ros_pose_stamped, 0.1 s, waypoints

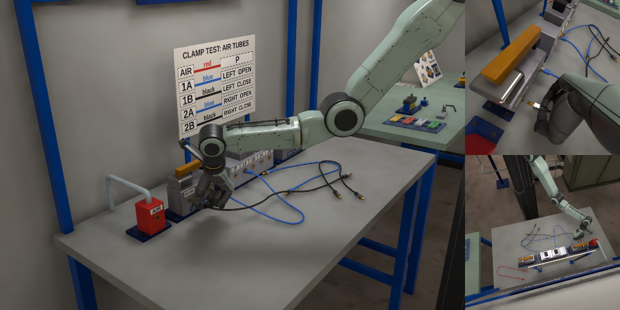R 708 -17 46, 42 18 -89, -51 -77 -39, 1, tips 23 41 128, 25 68 131, 8 54 76, -13 52 67. Base. Camera 509 1103 689, 9 -92 -38, -100 -8 -2
pose: {position: {x: 0.7079, y: -0.0173, z: 0.0462}, orientation: {x: -0.924, y: 0.305, z: -0.175, w: 0.153}}
gripper: {position: 0.0007}
thumb: {thumb_x: 0.0226, thumb_y: 0.0411, thumb_z: 0.1283}
index: {index_x: 0.0245, index_y: 0.0682, index_z: 0.1307}
middle: {middle_x: 0.0084, middle_y: 0.0538, middle_z: 0.0759}
ring: {ring_x: -0.0135, ring_y: 0.0518, ring_z: 0.0674}
base: {forward: 0.0000, left: 0.0000, turn_left: 0.000}

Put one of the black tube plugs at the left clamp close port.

pose: {position: {x: 0.7207, y: -0.0262, z: 0.0462}, orientation: {x: -0.923, y: 0.305, z: -0.176, w: 0.152}}
gripper: {position: 0.0005}
thumb: {thumb_x: 0.0246, thumb_y: 0.0471, thumb_z: 0.1263}
index: {index_x: 0.0256, index_y: 0.0611, index_z: 0.1267}
middle: {middle_x: 0.0084, middle_y: 0.0538, middle_z: 0.0749}
ring: {ring_x: -0.0135, ring_y: 0.0518, ring_z: 0.0664}
base: {forward: 0.0001, left: 0.0000, turn_left: 0.000}
